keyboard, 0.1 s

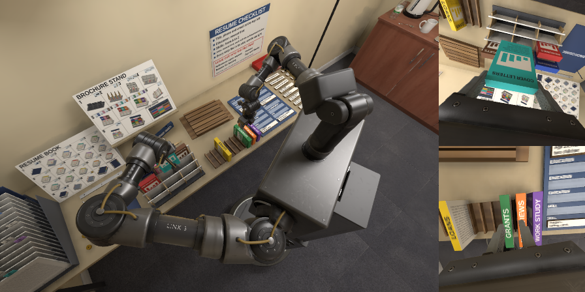R 122 1030 714, -9 99 9, 71 0 71, 30. L -275 804 406, -21 90 38, -82 5 -58, 95. Base. Camera 1184, -3 87 49, 100 3 0

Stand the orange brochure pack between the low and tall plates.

R> d8 f6 w1 k2 e2 l1 L> a7 f15 q1 x10
